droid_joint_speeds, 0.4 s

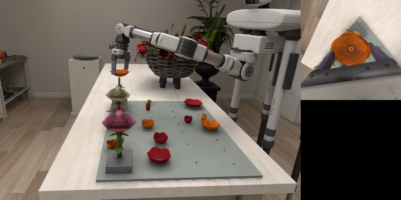R joints -10 108 90 63 -98 -99 -7, 844 -218 1102, 11 11 -99, -70 -69 -16, 101. Torso joints 668. Base. Camera 1054 999 1381, -29 -90 -33, -96 29 4

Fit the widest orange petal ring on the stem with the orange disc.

[-0.01, -0.03, 0.01, 0.03, 0.02, 0.02, -0.02, 0.08, 0.000, 0.000, 0.000, 0.000]
